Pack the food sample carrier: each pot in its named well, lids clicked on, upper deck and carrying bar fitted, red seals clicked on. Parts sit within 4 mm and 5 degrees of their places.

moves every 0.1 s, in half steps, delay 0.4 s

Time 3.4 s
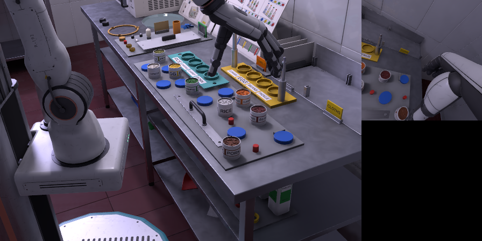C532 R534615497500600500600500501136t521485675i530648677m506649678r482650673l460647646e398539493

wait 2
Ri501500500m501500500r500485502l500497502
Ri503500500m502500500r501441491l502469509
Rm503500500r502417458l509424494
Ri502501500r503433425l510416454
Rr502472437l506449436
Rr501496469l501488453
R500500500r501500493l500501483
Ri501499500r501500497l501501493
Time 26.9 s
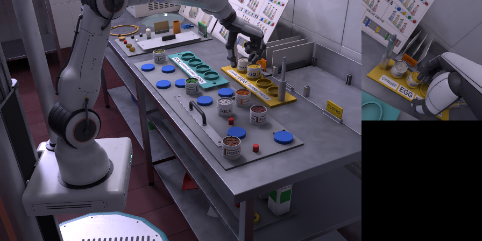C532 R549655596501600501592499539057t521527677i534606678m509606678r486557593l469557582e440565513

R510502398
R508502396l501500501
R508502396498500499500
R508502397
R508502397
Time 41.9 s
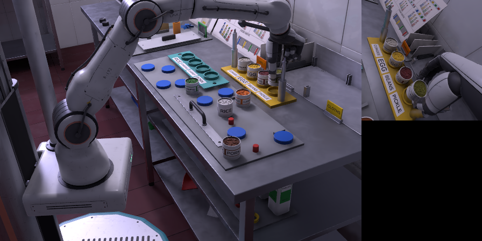C532 R577658575499600500551501586043t521534676i534599678m509599677r486560580l469559572e468578511

R498496499
R499500497
R497506497
R497514497
R496518499
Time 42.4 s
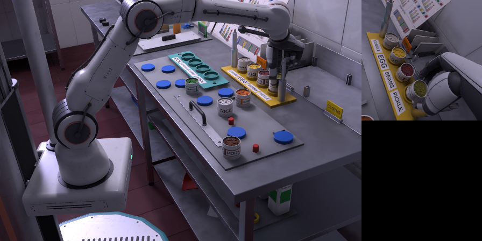C532 R577661575500600500551500586043t521534676i534599678m509599677r486560580l469559572e468579511

R498518499
R498508499
hold
hold
hold
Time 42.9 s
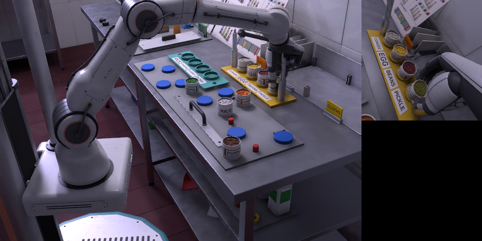C532 R577665575500600500552500586043t521534676i534599678m509599677r486560580l469559572e468579511

hold
R499500497t501508499i499496500m500495499
Rt501500500i500499500m500499500
Rt500499500i500501500m500501500
Rt500499500i500502500m500502500
Rt500498500i500502500m500502500
Ri500502500m500502500
hold
Rm500501500r500499502l501498503
R498484499t500495500i500504500m500505500r500499505l500498505
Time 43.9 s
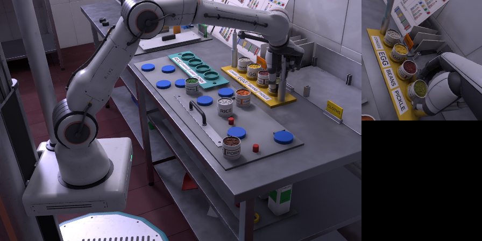C532 R577666575500600500551500586047t522532677i534601678m509601677r486560580l469559572e469579511

R498462499t500492500i500507500m500508500r500499505l501496505
R494436498r500498509l501498506
R486416498l501500505
R464430501r500499507l501500505
R431470505r500500503
R407514508r500500502l500500502
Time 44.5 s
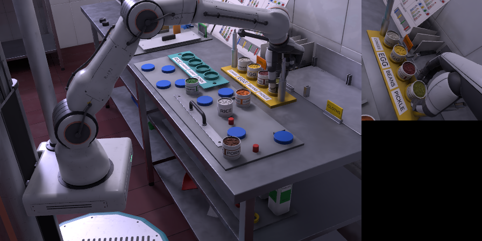C532 R577661575500600500551500586062t521525677i534608678m509608678r486559585l469556577e467578511

R403534507l500500501
R406542505l500500501
R405546507501500503500
R409542509
R412540505
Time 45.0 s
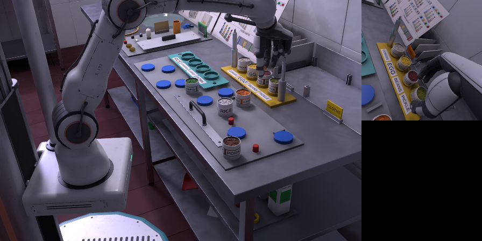C532 R562653576501600500552500586066t521523676i534610678m509610678r486557594l470555584e452568508

R425534503
R447524502
R468514500
R487504500
hold
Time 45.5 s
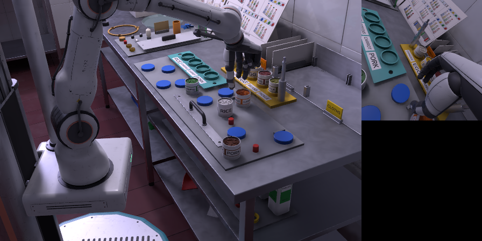C532 R540664578501600500552499585066t521523676i534610678m509610678r486557594l469555584e439563505

hold
R499498497
R499504497
R497516497
R497524497t500501500i500499500
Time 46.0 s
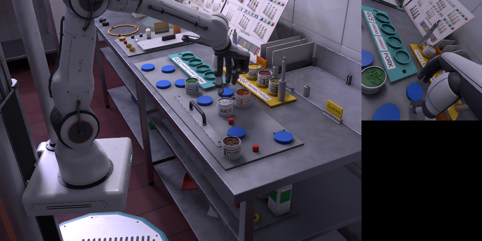C532 R532668579500600500552500586066t521523676i534610678m509610678r486557594l469555584e435562504

R498524499t500505500i500497500m500498500r500500498l501500499
R500516500t500502500i500498500r499500500l501500500
R499506497t500502500m500499500r500501500
Rt500506500i500497500m500497500r500501497l500501498
Rr500500496l501500496
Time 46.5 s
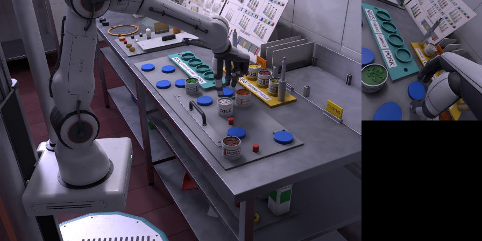C532 R532671579500600500552500586065t522523677i534609678m509610678r486557594l469555584e437562505

R498500499i500497500r500500496l501501496
Rt500505499i500496500m500497500r500500496l501501496
Rt500506499m500497500r500501496l501501497
Ri499496499r500501496l500501497
R498494499t500506499m500497499r500501496l500501497
